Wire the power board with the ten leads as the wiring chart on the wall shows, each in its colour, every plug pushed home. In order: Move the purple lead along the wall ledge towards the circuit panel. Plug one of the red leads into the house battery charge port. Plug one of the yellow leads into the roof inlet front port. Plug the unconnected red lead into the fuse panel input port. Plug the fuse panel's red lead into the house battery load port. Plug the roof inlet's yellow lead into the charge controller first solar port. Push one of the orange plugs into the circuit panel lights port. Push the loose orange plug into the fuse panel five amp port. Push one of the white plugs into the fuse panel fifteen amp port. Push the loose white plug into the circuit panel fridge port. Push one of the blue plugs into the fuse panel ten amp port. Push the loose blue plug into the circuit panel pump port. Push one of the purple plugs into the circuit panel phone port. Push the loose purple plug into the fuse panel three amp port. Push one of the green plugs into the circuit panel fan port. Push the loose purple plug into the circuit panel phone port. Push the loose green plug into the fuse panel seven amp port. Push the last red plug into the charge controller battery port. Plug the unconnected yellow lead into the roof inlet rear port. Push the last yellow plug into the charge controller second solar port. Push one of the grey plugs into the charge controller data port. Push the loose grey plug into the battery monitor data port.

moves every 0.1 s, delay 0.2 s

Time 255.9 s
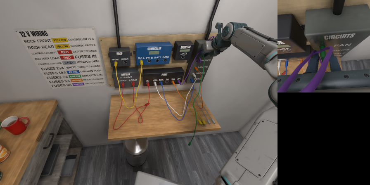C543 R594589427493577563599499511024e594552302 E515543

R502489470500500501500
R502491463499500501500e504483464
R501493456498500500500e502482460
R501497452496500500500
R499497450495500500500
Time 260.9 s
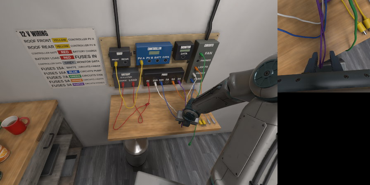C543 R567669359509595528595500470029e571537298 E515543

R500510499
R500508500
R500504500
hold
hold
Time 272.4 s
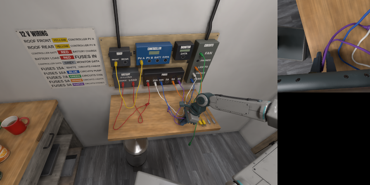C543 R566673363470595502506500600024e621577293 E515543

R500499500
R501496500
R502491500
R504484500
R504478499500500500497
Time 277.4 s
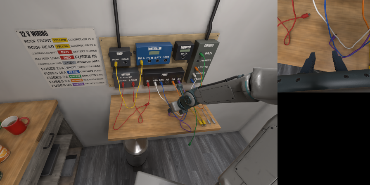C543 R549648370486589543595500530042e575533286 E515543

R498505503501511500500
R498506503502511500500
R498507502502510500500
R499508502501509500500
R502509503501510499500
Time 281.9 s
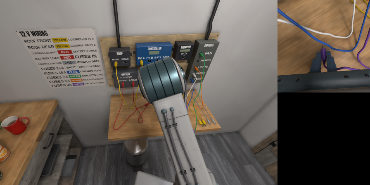C543 R549671378522585548591500459012e512547310 E515543

R497482493
R499488496
R500494499
hold
hold
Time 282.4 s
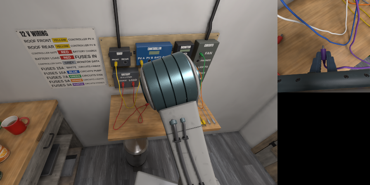C543 R546661372522585548591500460012e514539298 E515543

hold
R502492501499499498500
R505482501497497494500
R509467502495495488500
R513454504494493484500
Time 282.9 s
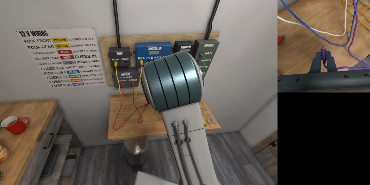C543 R547658373523585548592497461012e514538297 E515543

R515446506493491481500
R518444508493491478500
R520444515493491475500
R522445522493490474500
R524450526494489473500
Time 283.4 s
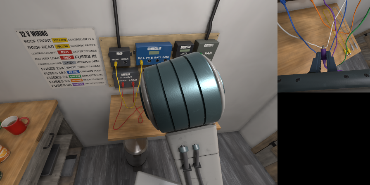C543 R555633376543579543590463477012e513532284 E515543

R525454528496489474500
R524457529497490475500
R525461530498491476500
R525470531499492480500
R525479532500493484500
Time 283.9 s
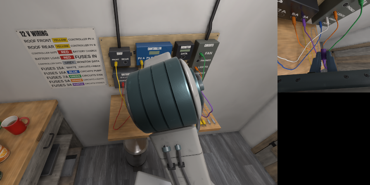C543 R568607390567557547566425497012e508535285 E515543

R526486534500495488500
R527491534500496491500
R527495533500496493500
R526499532501497494500
R524503528501498496500
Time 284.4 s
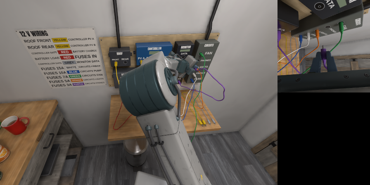C543 R581598407574540553545411504012e504543298 E515543

R520507523
R516507518
R513506514
R508505510
R505503505
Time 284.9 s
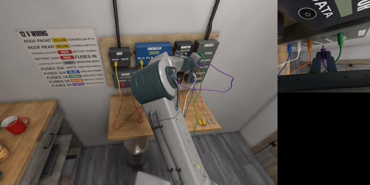C543 R592600420575536555541409504012e509551313 E515543

R502501502
hold
hold
hold
hold
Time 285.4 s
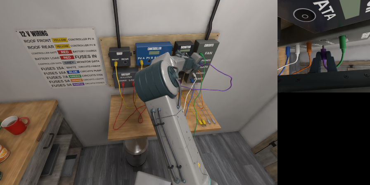C543 R594601422575536555541409504012e511553316 E515543

hold
R501499503
R501499506
R501500507
R500500507
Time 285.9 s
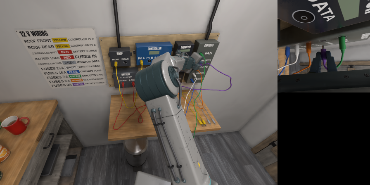C543 R594601423575536555541409504012e511553316 E515543

R499500506
R500500506
R499500507
R499500509500499500500
R499500509
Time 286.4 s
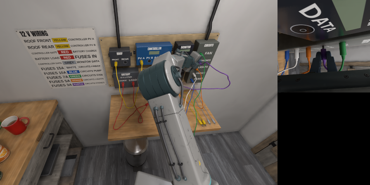C543 R594601426575536555541409504012e513554318 E515543

R499500509501498500500
R499500510501497500500
R499500511
hold
hold
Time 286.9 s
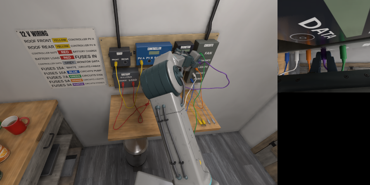C543 R594601429575537556541409505012e515555320 E515543

R500500502501499499500
R500500498500500499500
R500500497500501500500
R500500497
hold
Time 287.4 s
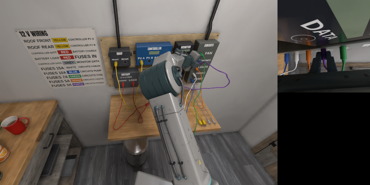C543 R594601428575536555540409505012e514555319 E515543

hold
R500500499500500500512
hold
R498499498
R495498494499500500511
R490497483
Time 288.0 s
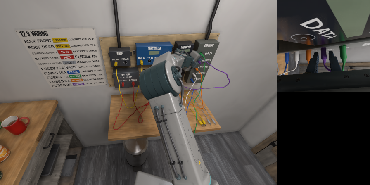C543 R594601428575536555541409504024e514555319 E515543

R486497471499498500500
R483503461497494500500
R483511455494491499500
R484522454490487498500
R485531455488483497500
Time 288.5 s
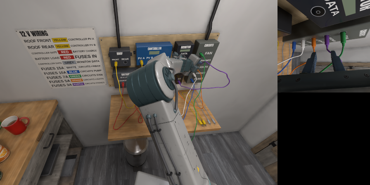C543 R587601414572538559540409510035e506550309 E515543

R490537457486480496500e445541495
R493539461486478495500
R499540465486477494500
R503540467486477493500
R506541468487477492500
